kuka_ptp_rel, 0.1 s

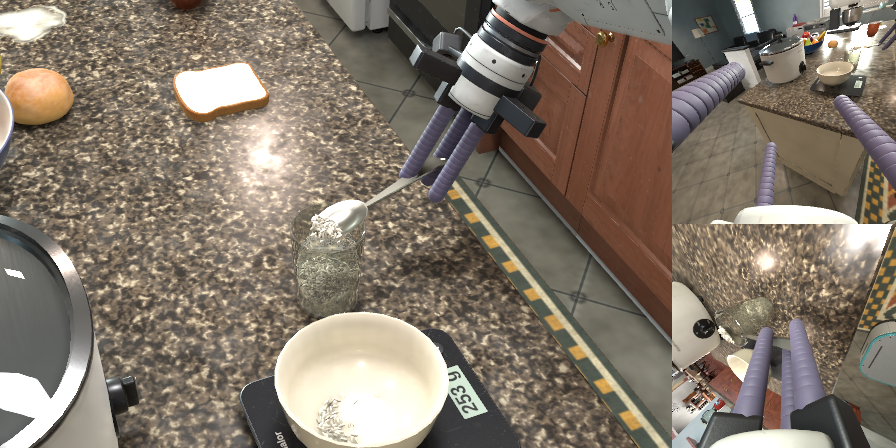R joints 118 1 -72 106 123 -91 -34, 510 -614 108, 50 4 -86, -62 -68 -39, 24. L joints 101 61 75 127 -2 12 87, 609 34 229, 57 -81 -12, -82 -57 0, 116. Torso joints 734. Camera 902 76 735, -29 -69 -66, -92 38 1

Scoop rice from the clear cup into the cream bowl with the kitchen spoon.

R: PTP_REL {A1 1.41, A2 2.11, A3 1.00, A4 -0.35, A5 0.29, A6 -1.26, A7 0.05}
R: GRIP(0.0)
